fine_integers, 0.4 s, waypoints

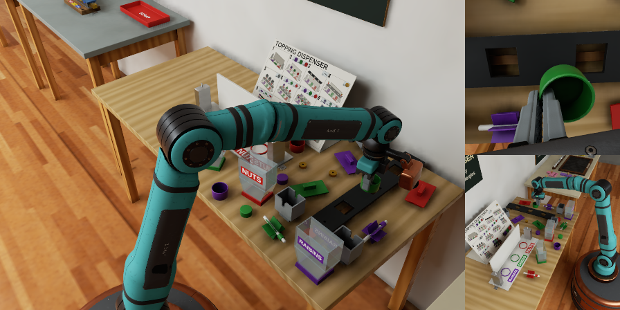R 778 -138 102, 0 0 -100, 97 25 0, 4. Base. Camera -52 -683 1000, 41 65 -64, 82 -56 -4
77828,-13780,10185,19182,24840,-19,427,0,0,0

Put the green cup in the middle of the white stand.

72154,881,14980,19798,24415,-15,0,12,-27,0
